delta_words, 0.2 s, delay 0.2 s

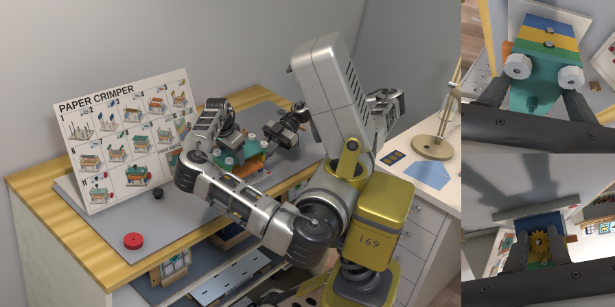R 198 960 1414, -62 50 -60, 70 1 -72, 27. L 98 903 1315, 29 91 29, -70 -1 71, 71. Base. Camera 1016, 6 56 82, 99 -10 0

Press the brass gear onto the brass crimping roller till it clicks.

R left 11 up 1 near 12 tipaway 0 close 27 L right 10 down 1 away 9 tipaway 0 close 10 B500500500
